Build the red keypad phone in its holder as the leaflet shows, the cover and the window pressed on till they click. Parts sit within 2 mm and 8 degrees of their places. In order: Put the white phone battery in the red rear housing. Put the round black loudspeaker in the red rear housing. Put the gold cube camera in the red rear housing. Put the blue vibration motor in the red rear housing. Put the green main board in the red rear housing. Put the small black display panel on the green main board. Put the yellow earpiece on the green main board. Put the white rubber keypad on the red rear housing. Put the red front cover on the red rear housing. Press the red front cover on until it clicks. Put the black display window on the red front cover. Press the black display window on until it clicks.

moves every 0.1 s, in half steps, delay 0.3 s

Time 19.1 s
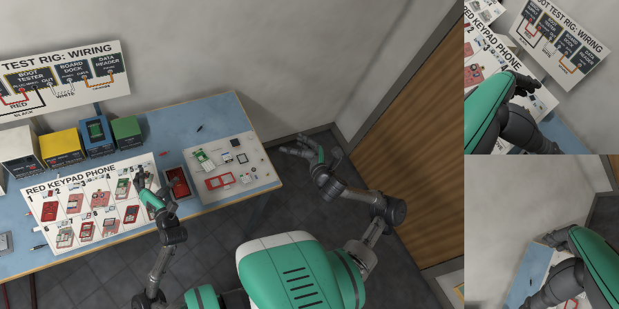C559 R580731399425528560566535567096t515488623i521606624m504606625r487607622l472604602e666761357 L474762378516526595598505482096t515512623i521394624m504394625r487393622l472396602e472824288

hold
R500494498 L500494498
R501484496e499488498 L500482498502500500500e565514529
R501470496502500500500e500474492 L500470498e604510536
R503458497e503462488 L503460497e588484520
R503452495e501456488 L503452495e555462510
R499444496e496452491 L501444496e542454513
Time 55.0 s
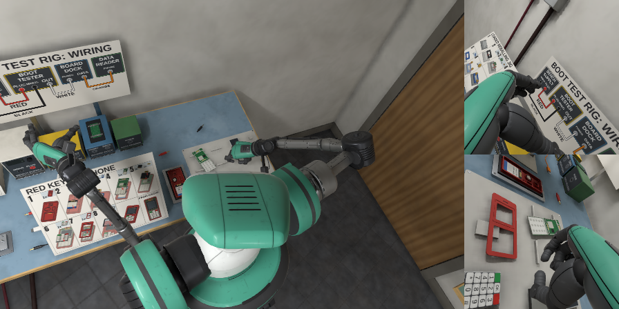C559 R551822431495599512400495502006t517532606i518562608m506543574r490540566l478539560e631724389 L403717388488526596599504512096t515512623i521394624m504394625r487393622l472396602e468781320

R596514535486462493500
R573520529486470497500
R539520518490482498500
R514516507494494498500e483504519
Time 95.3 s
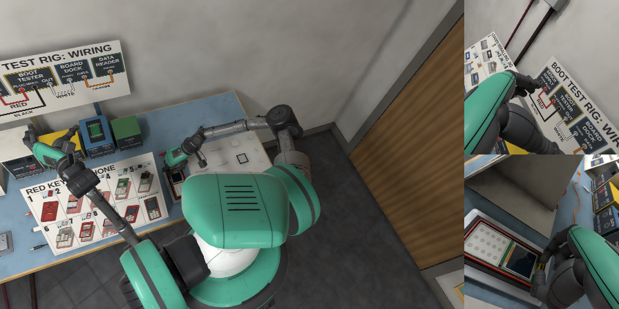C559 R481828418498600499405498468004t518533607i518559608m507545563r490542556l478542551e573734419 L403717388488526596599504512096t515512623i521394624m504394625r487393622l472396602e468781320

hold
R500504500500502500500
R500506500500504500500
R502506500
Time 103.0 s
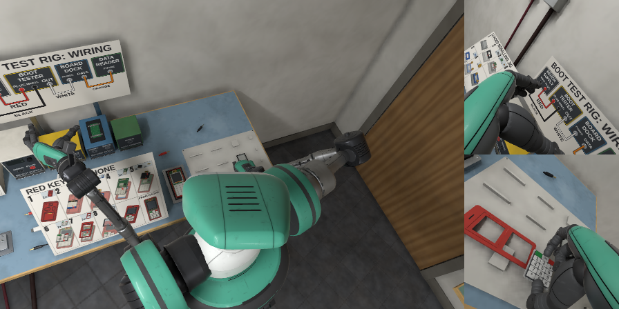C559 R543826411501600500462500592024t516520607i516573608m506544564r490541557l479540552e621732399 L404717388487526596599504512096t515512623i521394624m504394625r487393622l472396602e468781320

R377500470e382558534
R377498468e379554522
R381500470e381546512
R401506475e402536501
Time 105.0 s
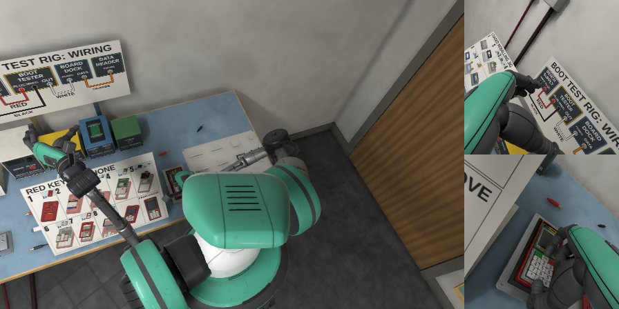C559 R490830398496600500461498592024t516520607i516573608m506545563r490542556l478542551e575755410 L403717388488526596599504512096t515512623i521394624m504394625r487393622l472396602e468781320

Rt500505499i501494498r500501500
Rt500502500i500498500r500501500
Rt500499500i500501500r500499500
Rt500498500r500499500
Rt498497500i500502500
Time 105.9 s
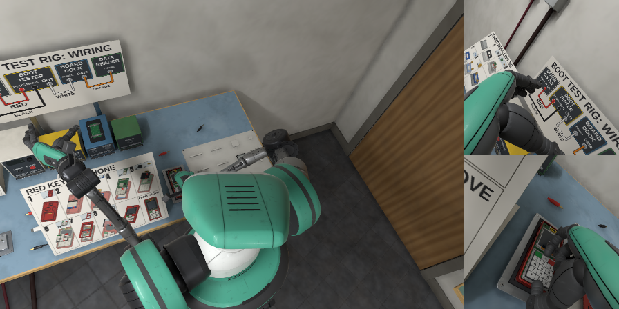C559 R490830398496600500461498592028t515517607i516575608m506545563r490542556l478541551e575755410 L403717388488526596599504512096t515512623i521394624m504394625r487393622l472396602e468781320

Rm500500506l500500503
Ri500499499r500499505l500500503
Rm500500503r500500502l500500502
Rr500500502l500500502e513520487
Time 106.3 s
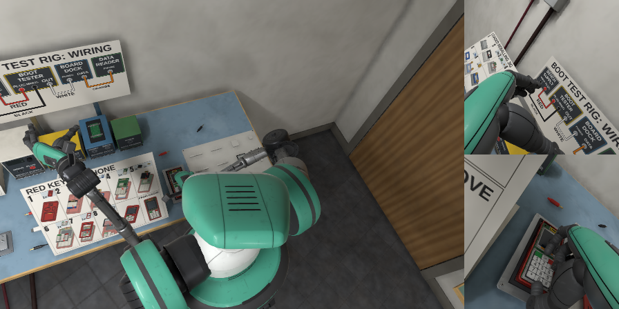C559 R490830398496600500461498592027t516518607i516576608m506543570r490541562l478539556e575755410 L403717388488526596599504512096t515512623i521394624m504394625r487393622l472396602e468781320

Re525542471
R500500498l501500501e530550461
Rl501499501e528550457
R498498500502500502500e526548455
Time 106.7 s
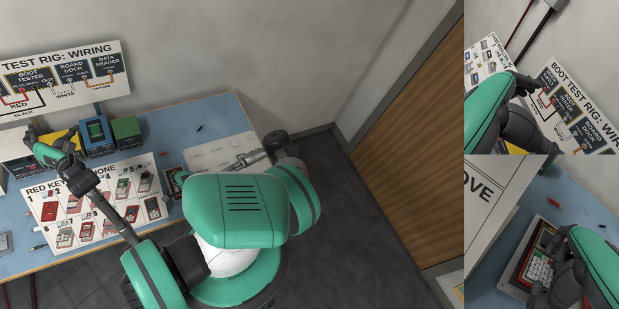C559 R490830398496600500461498592026t516518607i516575607m506543574r490540565l478540559e578760407 L403717388488526596599504512096t515512623i521394624m504394625r487393622l472396602e468781320

Re524546451
Re520544449
Re519544445
R500500500e515544441
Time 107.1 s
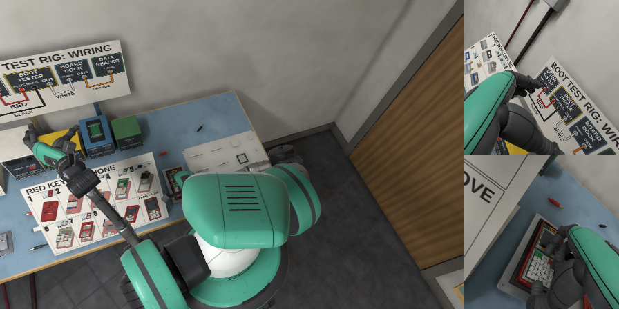C559 R490830398496600501461498592026t516518607i516575607m506543574r490540566l479539560e583770398 L403717388488526596599504512096t515512623i521394624m504394625r487393622l472396602e468781320

Re511540436
R498496500t500497500i500503500e509534438
R500488500t499494505i499507506e504520462
R502478500502496500500
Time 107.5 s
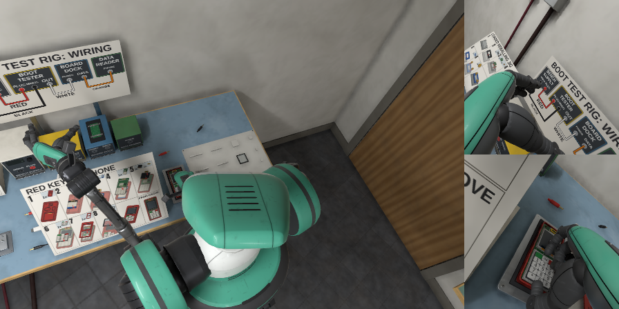C559 R490830398496600500461498592026t516518607i516575607m506543574r490540566l479539560e587779385 L403717388488526596599504512096t515512623i521394624m504394625r487393622l472396602e468781320

R510474502502478500500
R520478505502458500500t500498502
R530486507502434500500
R538494510502416500500
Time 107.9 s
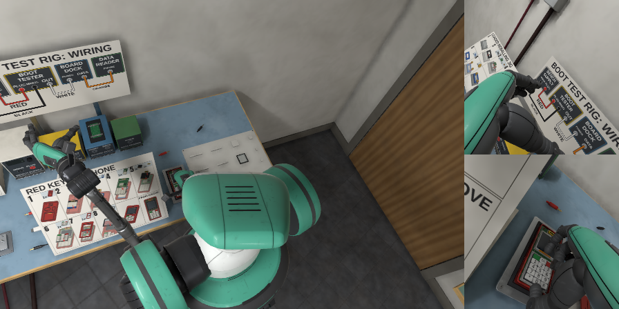C559 R490827398496600501458498591035t515513611i515582613m506543574r490540566l479539560e590780382 L403717388488526596599504512096t515512623i521394624m504394625r487393622l472396602e468781320

R544498510502408502500
R542500510500408502500
R538500510500418502500
R535498512500428504500
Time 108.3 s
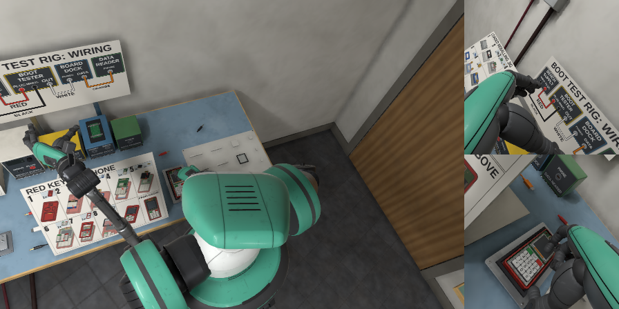C559 R498824400496600501414496551036t516512613i515582613m506543574r490540566l479539560e605765392 L404717388488526596599504512096t515512623i521394624m504394625r487393622l472396602e468781320

R533498512498432504500
R531500512498434504500
R529500511500436502500
R529500511500432502500
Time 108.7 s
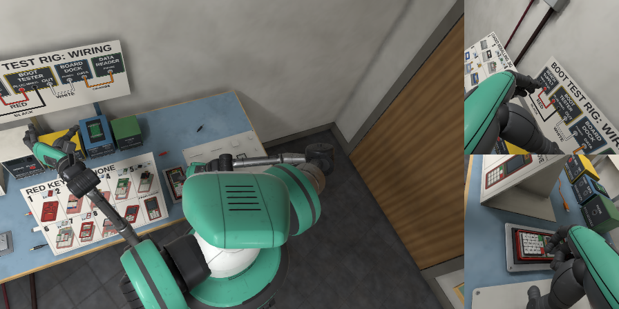C559 R504824402495600500400495503036t516512613i515582613m506543574r490540566l479539560e611749401 L403717388488526596599504512096t515512623i521394624m504394625r487393622l472396602e468781320

R533498512498422504500
R535498512496414504500
R537498512496408504500
R539498514496406504500e447514523
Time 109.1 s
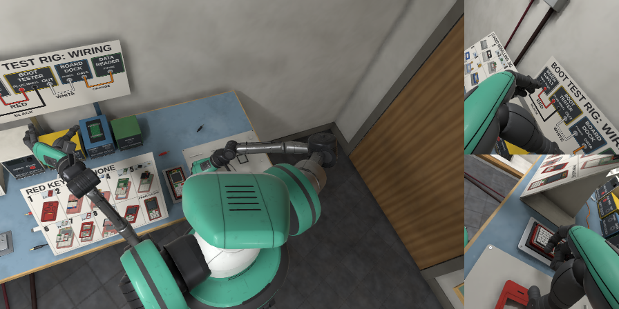C559 R511825405494600498411494455036t516512613i515582613m506543574r490540566l479539560e609746404 L404717388488526596599504512096t515512623i521394624m504394625r487393622l472396602e468781320

R539498514496406502500e441510525
R539500514498406502500e439510523
R539500514496406500500e439508519
R537502512496414498500e443500519
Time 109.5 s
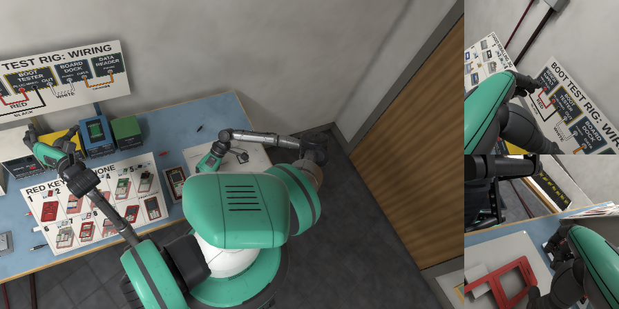C559 R519824407494599492458490410036t516512613i515582613m506543574r490540566l479539560e599749408 L404717388487526596599504512096t515512623i521394624m504394625r487393622l472396602e468781320

R529508511498430498500e453498514
R520512507498450498500e466502508
R510512502498474498500
R504510500
